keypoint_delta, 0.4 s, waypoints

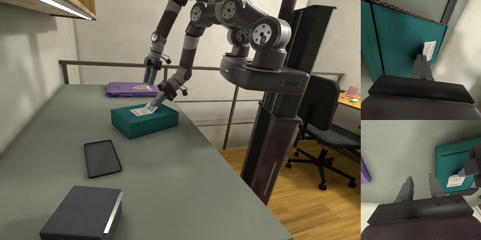R -150 244 1032, -19 97 -17, 66 0 -75, 40. L -97 315 871, -59 63 -51, -48 -78 -41, 1. Base. Camera 413, 4 40 91, 100 -9 0

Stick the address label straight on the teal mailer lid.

R500500500 L499499500497494496509513507 B500500500
